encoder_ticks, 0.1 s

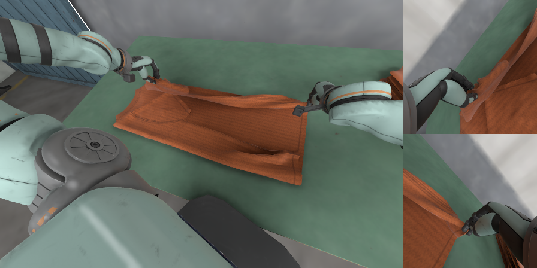R joints 88 39 -75 104 57 -81 99, 576 15 68, 20 6 -98, 93 30 21, 0, tips 12 54 95, 17 34 100, 4 35 100. L joints 53 138 -73 131 71 -16 57, 379 483 116, 8 1 -100, -99 -14 -8, 1, tips 14 -35 102, 18 -48 104, 4 -49 104. Torso joints 169. Base. Head 38 50. Camera 165 49 466, 32 39 -86, 60 -79 -14
3049,2492,1198,3227,2696,1125,3179,0,12,54,95,17,34,100,4,35,100,2650,3613,1217,3542,2853,1871,2702,1,14,-35,102,18,-48,104,4,-49,104,169,0,0,2048,2481,2617

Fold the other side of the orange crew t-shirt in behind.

3037,2498,1197,3238,2672,1136,3181,1,17,68,84,16,22,92,4,32,98,2721,3605,1129,3558,2736,1870,2769,0,15,-45,98,17,-41,102,4,-47,103,169,0,0,2048,2481,2617
